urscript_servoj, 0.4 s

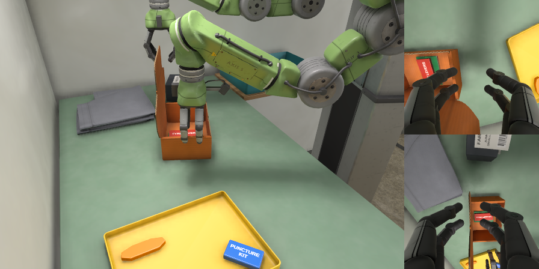R joints -7 -10 87 39 114 155 -58, 511 -144 237, 0 0 -100, -100 1 0, 31, tips 18 -24 146, 18 24 147, -18 24 147, -18 -24 147. L joints -6 -22 52 87 111 158 23, 422 158 131, 0 -1 -100, 8 100 -1, 53, tips 18 34 146, 18 -34 146, -18 -34 147, -18 34 146. Torso joints 774. Base. Camera 427 812 540, -4 -84 -54, -100 5 0
servoj([-0.1235, -0.1825, 1.5192, 0.6760, 1.9937, 2.7003, -1.0179]) # right
rq_move(191) # right
set_thumb([0.018, -0.024, 0.146]) # right
set_index([0.018, 0.024, 0.147]) # right
set_middle([-0.018, 0.024, 0.147]) # right
set_ring([-0.018, -0.024, 0.147]) # right
servoj([-0.1117, -0.3836, 0.9086, 1.5147, 1.9451, 2.7631, 0.4012]) # left
rq_move(149) # left
set_thumb([0.018, 0.034, 0.146]) # left
set_index([0.018, -0.034, 0.146]) # left
set_middle([-0.018, -0.034, 0.147]) # left
set_ring([-0.018, 0.034, 0.146]) # left
set_torso([0.774])
set_base([0.000, 0.000, 0.0000])

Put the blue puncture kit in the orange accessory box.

rq_move(190) # right
set_middle([-0.018, 0.024, 0.146]) # right
servoj([0.1985, -0.4545, 0.9612, 1.4992, 2.0140, 2.6781, 0.0860]) # left
rq_move(148) # left
set_thumb([0.018, 0.034, 0.147]) # left
set_middle([-0.018, -0.035, 0.147]) # left
set_base([0.000, 0.000, 0.0002])
